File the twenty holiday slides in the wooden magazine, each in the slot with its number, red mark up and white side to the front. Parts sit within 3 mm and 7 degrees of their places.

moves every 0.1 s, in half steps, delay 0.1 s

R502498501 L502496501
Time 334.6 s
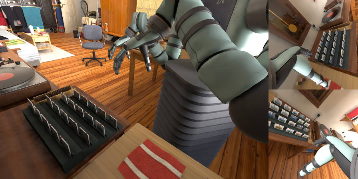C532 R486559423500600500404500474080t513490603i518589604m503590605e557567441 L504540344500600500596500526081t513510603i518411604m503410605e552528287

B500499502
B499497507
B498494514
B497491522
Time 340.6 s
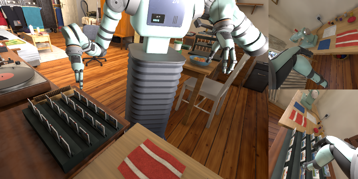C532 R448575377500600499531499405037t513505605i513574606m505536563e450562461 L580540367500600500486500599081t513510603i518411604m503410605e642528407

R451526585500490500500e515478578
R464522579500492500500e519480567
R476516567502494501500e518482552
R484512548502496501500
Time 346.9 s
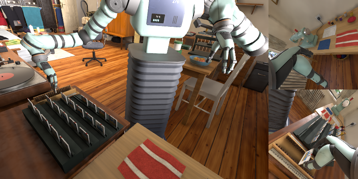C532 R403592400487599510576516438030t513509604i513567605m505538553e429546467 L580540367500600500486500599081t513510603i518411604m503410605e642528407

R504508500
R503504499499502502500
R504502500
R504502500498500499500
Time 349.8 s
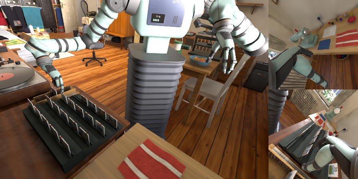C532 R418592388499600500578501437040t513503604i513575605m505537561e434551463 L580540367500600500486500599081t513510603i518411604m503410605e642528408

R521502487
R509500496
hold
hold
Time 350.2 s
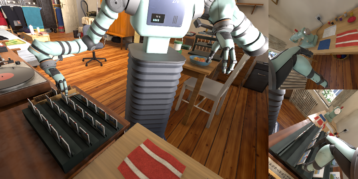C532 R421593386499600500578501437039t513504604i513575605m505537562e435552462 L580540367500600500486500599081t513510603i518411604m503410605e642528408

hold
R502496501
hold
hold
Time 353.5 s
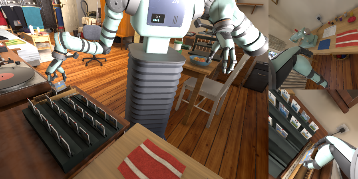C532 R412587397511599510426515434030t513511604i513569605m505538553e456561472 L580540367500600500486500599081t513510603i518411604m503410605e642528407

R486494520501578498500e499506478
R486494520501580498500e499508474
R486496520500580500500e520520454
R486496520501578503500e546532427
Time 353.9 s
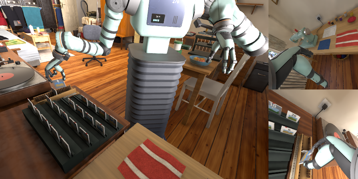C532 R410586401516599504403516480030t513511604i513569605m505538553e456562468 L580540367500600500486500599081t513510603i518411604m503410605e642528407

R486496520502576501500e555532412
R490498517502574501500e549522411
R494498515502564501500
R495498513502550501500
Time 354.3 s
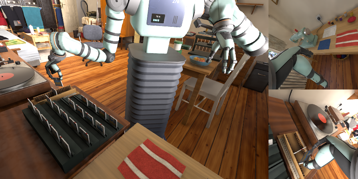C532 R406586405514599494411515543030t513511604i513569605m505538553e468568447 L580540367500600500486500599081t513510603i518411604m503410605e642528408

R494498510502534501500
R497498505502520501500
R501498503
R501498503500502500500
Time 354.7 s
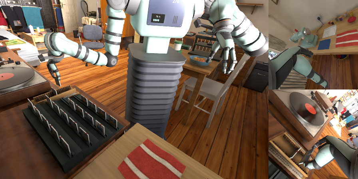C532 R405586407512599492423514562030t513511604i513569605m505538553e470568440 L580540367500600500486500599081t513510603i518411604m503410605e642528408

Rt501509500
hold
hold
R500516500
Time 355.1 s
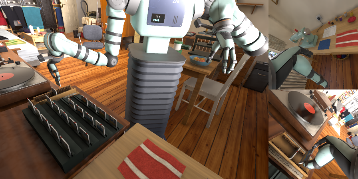C532 R405586407512599492423514562030t513511605i513569605m505538553e471568440 L580540367500600500486500599081t513510603i518411604m503410605e642528408

R498534499498500499500
R499532502e491500527
R501522503e492500523
R501516503
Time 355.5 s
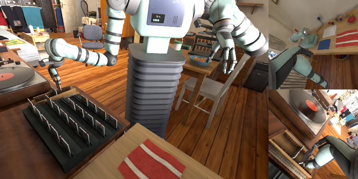C532 R405592406512599491423515562030t513511605i513569605m505538553e469568444 L580540367500600500486500599081t513510603i518411604m503410605e642528408

R499510502
R498504503
R497502505
R498502503501500503500
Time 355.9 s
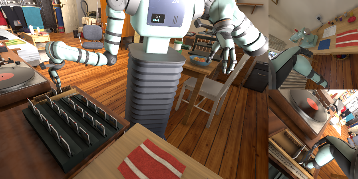C532 R404595407512599491423515562030t513511605i513569605m505538553e468568447 L580540367500600500486500599081t513510603i518411604m503410605e642528407

R501502503504500505500
R504504500508500509500
R506506497511500513500
R506510497509498512500
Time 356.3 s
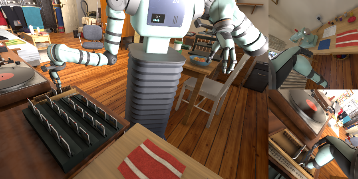C532 R405596406507600496423508563030t513510605i513568605m505538553e468568448 L580540367500600500486500599081t513510603i518411604m503410605e642528407

R506514497507498508500
R505516499504500505500
R503516499502500504500
R502510501
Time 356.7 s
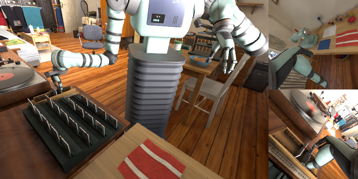C532 R406600406501600500422501563030t513510605i513569605m505538553e469568449 L580540367500600500486500599081t513510603i518411604m503410605e642528407

hold
hold
Rt501507499i500494500
R502500501t500502500i500498500
Rt500499500i500501500
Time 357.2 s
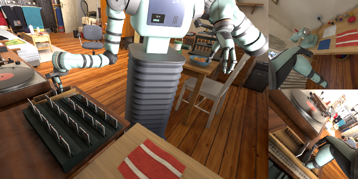C532 R406601406500600501422500562030t513511605i513569605m505538553e469568450 L580540367500600500486500599081t513510603i518411604m503410605e642528407

R499496502t500498500i500501500
R499488502t500497500i500501500
R501482503t500497500i500502500
R501474503t500495500i500504500m500500501
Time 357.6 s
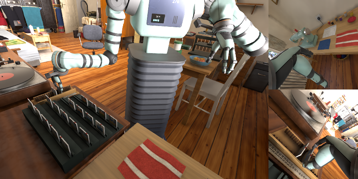C532 R406600406500600501422500562033t513508605i513571605m505538553e469568450 L580540367500600500486500599081t513510603i518411604m503410605e642528407

R502470501500498500500m500499505e498500496
R501476494498480496500m500500505
R501484487495458493500m500500505
R500486479494438490500m500500505e453484561
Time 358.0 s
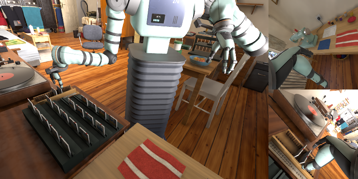C532 R406595404502600500416502554039t513504605i513574605m505537557e468568450 L580540367500600500486500599081t513510603i518411604m503410605e642528407

R501484475494426487500e422466580
R503484474496422484500m500499503e410454577
R504484472497422485500e417450561
R504486472499420486500
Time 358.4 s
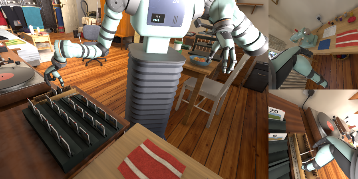C532 R407592399512599501401512501039t513504605i513575605m505537562e453562465 L580540367500600500486500599081t513510603i518411604m503410605e642528407

R505484471502420489500
R505484471502422492500
R505484471501422494500
R505484471500420496500
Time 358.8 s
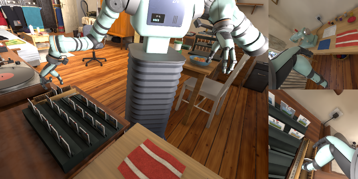C532 R408590391515598514423520439039t513504605i513575605m505536562e435549472 L580540367500600500486500599081t513510603i518411604m503410605e642528408

R504484472499420497500
R504486472497422498500
R507490472494422499500e470476488
R507494472493420500500e477484484
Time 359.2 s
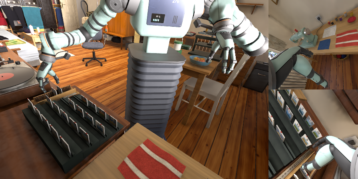C532 R409588385506598519472520406039t513504605i513575605m505536562e426541471 L580540367500600500486500599081t513510603i518411604m503410605e642528408

R506498473490420501500e480486479
R506500473487422499500e483490474
R505500475488422497500e484494468
R506500478486424496500e485498457
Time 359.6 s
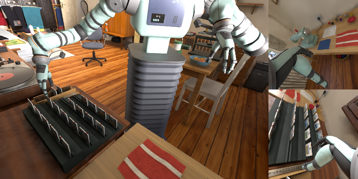C532 R410588379497599512523513404039t513504605i513575605m505536562e423539467 L580540367500600500486500599081t513510603i518411604m503410605e642528408

R506500478487426495500e487500451
R505498480490436494500e489500447
R505498484492450493500
R502498489494466494500
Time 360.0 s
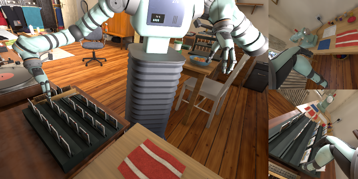C532 R411589374498600502569503427039t513504605i513575605m505536562e420539457 L580540367500600500486500599081t513510603i518411604m503410605e642528408

R502500497497480498500
R503498499498490499500
hold
hold
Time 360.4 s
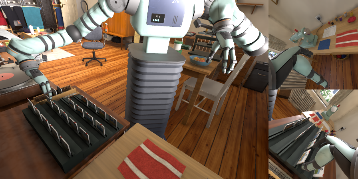C532 R411589373500600500578500438039t513504605i513575605m505536562e419539451 L580540367500600500486500599081t513510603i518411604m503410605e642528408

hold
hold
R503510502t499504500i500494500
R503520502t499510500
R503518502
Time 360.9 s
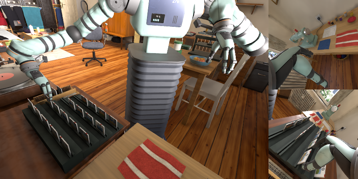C532 R411592373500600500578500438036t513505605i513572605m505536562e419539451 L580540367500600500486500599081t513510603i518411604m503410605e642528408

R503512502t500502500i500495500
R501506503t500498500i500497500
Rt501502500i501492500m500500499
Rt501506500i501492500m500500497
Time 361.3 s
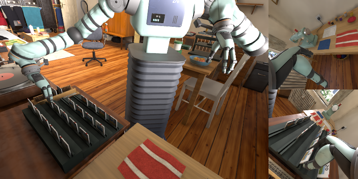C532 R411594373500600500578500437032t512508605i513569605m505536562e421541450 L580540367500600500486500599081t513510603i518411604m503410605e642528408

Rt501507499
Rt500509499i500493499m500500497
Ri500492499m500500497
R503492502t500509499i500491499
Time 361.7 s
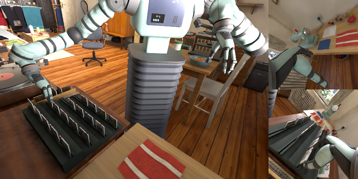C532 R411594373500600500578500437027t512511604i513565605m505536559e421541450 L580540367500600500486500599081t513510603i518411604m503410605e642528408

R503484502t502507499i501493499m500500497
R502476504t501504500i500498500
R502472508t501500500i500502500
R502476529502500504500
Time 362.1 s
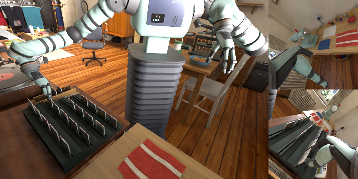C532 R411591373500600500578500437016t512519604i513559604m505536556e420540451 L580540367500600500486500599081t513510603i518411604m503410605e642528408

R501480554503500506500t500496501i500505501m500499506
R502484577505500507500t500495501i500505501
R503488575506500506500m500500505
R502492540i500502500m500501503
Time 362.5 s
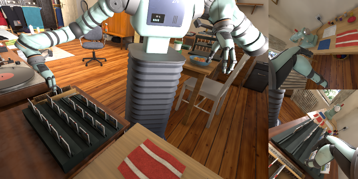C532 R411588386495600503578506437022t513515605i513564605m505535561e419536462 L580540367500600500486500599081t513510603i518411604m503410605e642528408

R501496510502500501500
hold
hold
hold
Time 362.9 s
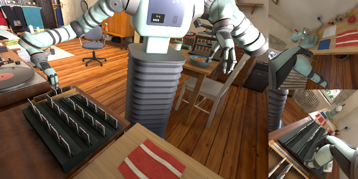C532 R411587388494600504578507437025t513513605i513565605m505536562e419534466 L580540367500600500486500599081t513510603i518411604m503410605e642528408

hold
R502492492498500499500t500497500i500503500
R501488478497500498500t500491500i500509500
R501490459498500496500t500491500i500509500
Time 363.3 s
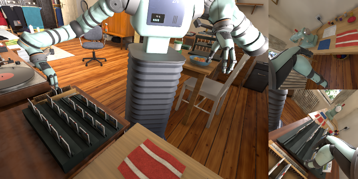C532 R411587387495600504578506437026t513512605i513567605m505536563e419534465 L580540367500600500486500599081t513510603i518411604m503410605e642528408

R500496447496500495500
R501504450496500495500
R501510462496500495500
R502508476
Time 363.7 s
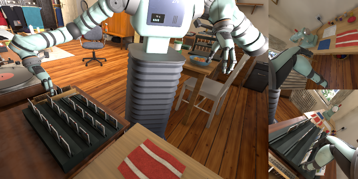C532 R411588376499600501578502437038t512504605i513574605m505536563e418536456 L580540367500600500486500599081t513510603i518411604m503410605e642528408

R503504488
R502500497
R503498499498500499500
hold
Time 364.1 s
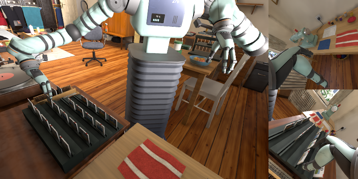C532 R411589373500600500578500437038t512504605i513574605m505536563e418537452 L580540367500600500486500599081t513510603i518411604m503410605e642528408

hold
R501496503
hold
hold
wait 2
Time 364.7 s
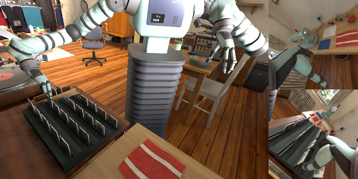C532 R411589373500600500578500437038t512504605i513574605m505536563e418538452 L580540367500600500486500599081t513510603i518411604m503410605e642528408

hold
hold
R502496504
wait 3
R502510504t500504500i500495500
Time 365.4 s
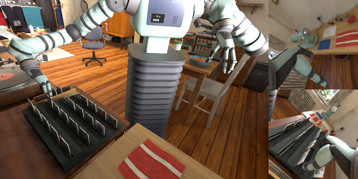C532 R411589373500600500578500437038t512504605i513574605m505536563e418538452 L580540367500600500486500599081t513510603i518411604m503410605e642528408

R504522505t500509500
R504518505t500504500
R502512504t500503500i500495500
Rt500498500i500499500
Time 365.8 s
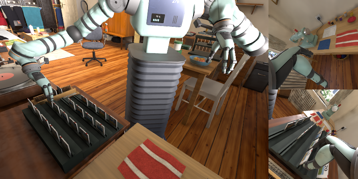C532 R412594373500600500578500437031t512509605i513570605m505536563e420540451 L580540367500600500486500599081t513510603i518411604m503410605e642528408

Rt500503500i500495500m500500499
Rt501508499i501493499m500500497
R501498503
Rt501509499i501492499m500500497
R501494503t501509499i501491499m500500497
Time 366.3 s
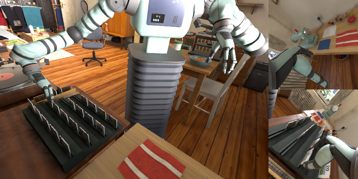C532 R412594373500600500578500437030t512510604i513568605m505536560e420540451 L580540367500600500486500599081t513510603i518411604m503410605e642528408

R502490504i500491500
R503484502m500500497
R502478501
R501474505
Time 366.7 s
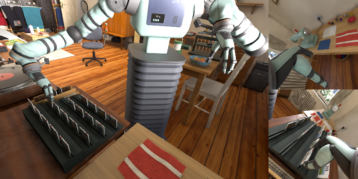C532 R412593374500600500578500437029t513510604i513568605m505536557e420539452 L580540367500600500486500599081t513510603i518411604m503410605e642528408

R502476529503502502500m500500498
R501482554507502504500t500499501i500502500m500500506
R500484576510500503500m500500505e498480559
R500486572510500503500m500500505e501482554
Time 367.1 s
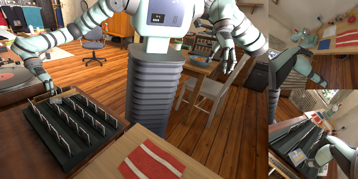C532 R412589379498600503577503437018t513517604i513560605m505536556e418536458 L580540367500600500486500599081t513510603i518411604m503410605e642528408

R501492538m500500503
R501496510503500499500i500501500m500500502
hold
hold
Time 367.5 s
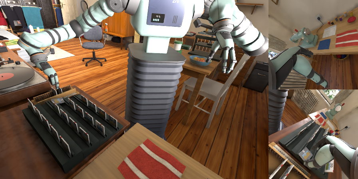C532 R411587389497600507577507437024t513513605i513565605m505536562e418533465 L580540368500600500486500599081t513510603i518411604m503410605e642528408

hold
hold
Ri500501500
Rt500496500i500505501
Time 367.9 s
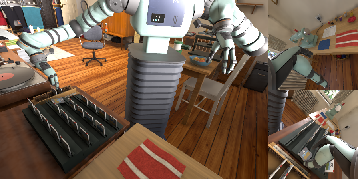C532 R411587389497600507577507437025t513513605i513565605m505536562e418533465 L580540367500600500486500599081t513510603i518411604m503410605e642528408

Rt500489501i500512501
Rt500482500i500519499
Rt500482499i500519498
Rt500488498
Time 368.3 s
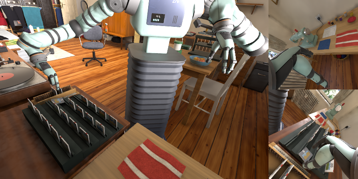C532 R411587389497600507577507437040t513504606i513576606m505536562e418533465 L580540367500600500486500599081t513510603i518411604m503410605e642528408

Rt500492498
hold
hold
hold
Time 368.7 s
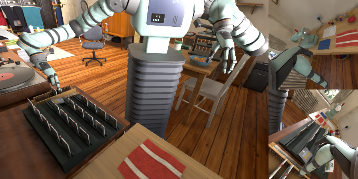C532 R411587389497600507577507437059t513490604i513589604m505536562e418533465 L580540367500600500486500599081t513510603i518411604m503410605e642528408

R506502497495506501500t500503501i500492501
R510510490487514502500t500508501i500486494
R515524486482520503500t500511496i500484489
R516536484480522507500t500512492i500492491
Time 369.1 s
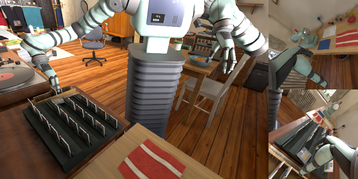C532 R413590387497600502573503431049t513495605i513577603m505536562e420536467 L580540367500600500486500599081t513510603i518411604m503410605e642528408

R515536486483520506500t500511488i500498494
R512530491486514504500t500506496i500499500
R507520495492508502500t500504501i501494497m500500498
R504512498496504502500t500501497i500499498m500501500
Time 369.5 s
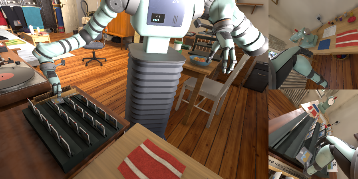C532 R415598384493599491563497422034t513507596i513572595m505536562e430545470 L580540367500600500486500599081t513510603i518411604m503410605e642528408

Rt500501498i500499500
Rt500504497i500499501m500500498
Rt500498499i500501500m500500501
Rt500500501i500498499m500499500
Rt500502500i500497498m500500498
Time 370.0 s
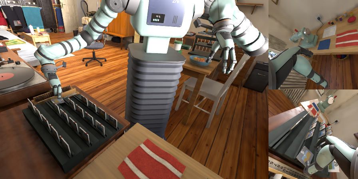C532 R415599383492599490562497422031t513509594i513569594m505537561e431547470 L580540367500600500486500599081t513510603i518411604m503410605e642528408

hold
Rt500503500m500500497
Rt500497498i500505501m500500503
R502498501i500506502
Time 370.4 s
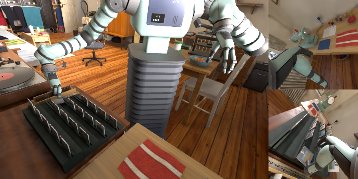C532 R415599383492599490562497422028t513511595i513566592m505537559e431547470 L580540367500600500486500599081t513510603i518411604m503410605e642528408

R502502501t500495500i500507503m500500503
R500506500
R501508498
R501508498
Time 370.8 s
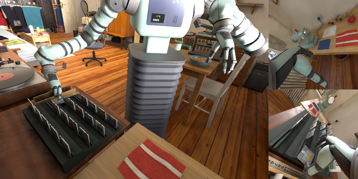C532 R415601383492599490562497422036t513506594i513573595m505537562e432547469 L580540367500600500486500599081t513510603i518411604m503410605e642528408

R500504500
hold
hold
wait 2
R500510500
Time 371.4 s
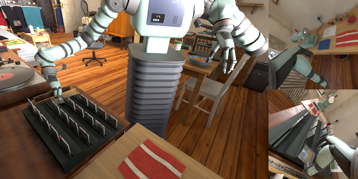C532 R415602383492599490562497422036t513506594i513573595m505537562e432548468 L580540367500600500486500599081t513510603i518411604m503410605e642528408

R501524498500498500500
R501520498
R500510500
R499504502
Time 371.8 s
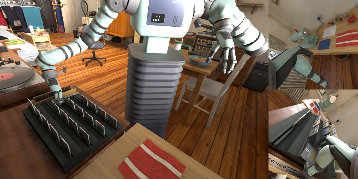C532 R415606382492599490563497422036t513506594i513573595m505537562e433549466 L580540367500600500486500599081t513510603i518411604m503410605e642528408

hold
Ri500500502
hold
Ri499500502
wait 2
R497506501t500505496i500495496
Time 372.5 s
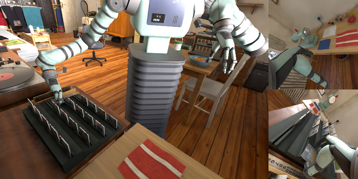C532 R415606382493599489563496422036t513506594i513573595m505537562e433550466 L580540367500600500486500599081t513510603i518411604m503410605e642528408

R497508501
hold
R498504503t500504499i501495499
R498502503t500505500i500495500
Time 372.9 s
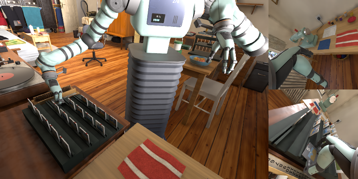C532 R415607382493599489563496422030t513511591i513570591m505537562e433550466 L580540367500600500486500599081t513510603i518411604m503410605e642528408

Rt499500500
Rt500502500i500498500
Rt500504499i500496499m500500498
Rm500500497
hold
